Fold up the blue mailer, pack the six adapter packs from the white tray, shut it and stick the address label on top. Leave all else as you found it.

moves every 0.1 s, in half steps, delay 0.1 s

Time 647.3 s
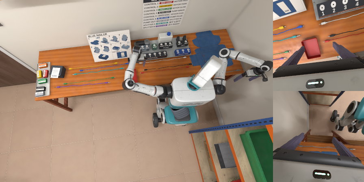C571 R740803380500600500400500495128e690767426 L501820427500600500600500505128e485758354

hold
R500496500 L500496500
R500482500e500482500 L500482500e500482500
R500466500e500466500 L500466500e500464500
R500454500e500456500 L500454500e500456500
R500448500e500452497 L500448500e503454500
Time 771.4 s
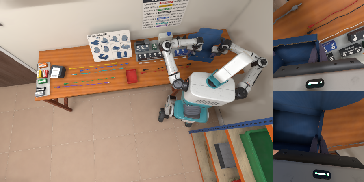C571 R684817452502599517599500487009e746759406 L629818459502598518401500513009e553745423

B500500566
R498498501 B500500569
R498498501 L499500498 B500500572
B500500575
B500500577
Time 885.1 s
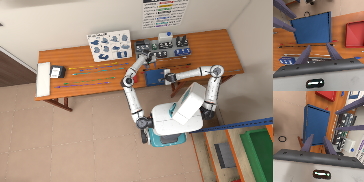C571 R561812397488581557490442581034e634721363 L534816417519598504403519486060e479742350

R505466489542504499500 L441486439493500525500
R502478493523502501500 L442484441495500521500
R502492499508502501500 L446484440496500515500
L453486445497500510500
L463490456
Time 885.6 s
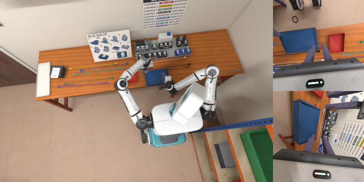C571 R562806395489564576491423563034e627718361 L519812402501600501401502485030e472734343

L478494477
L492498493
hold
hold
hold
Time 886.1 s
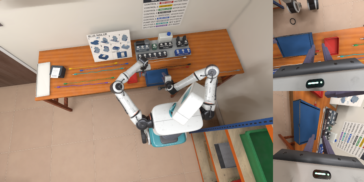C571 R562806396489564576492423563034e627718361 L514810396500600500401500485030e466733339

B500500505
B500500514
B500500523
R497500500 B500500532
L499500498 B500500541
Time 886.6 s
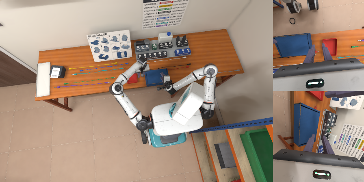C571 R556806395486564575488423563034e621718365 L508811393500600500402500480030e463733332

R499500498500498500500 B500500549
L497500500 B500500557
B500500563
R497500500 L499500498 B500500568
B500500573
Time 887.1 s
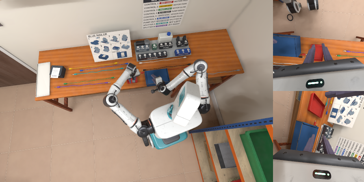C571 R532806389469564570475423559034e601718374 L485811377500600500408500460030e453733306

B500500576
B500500578
L500500500 B500500580
B500500580
B500500578
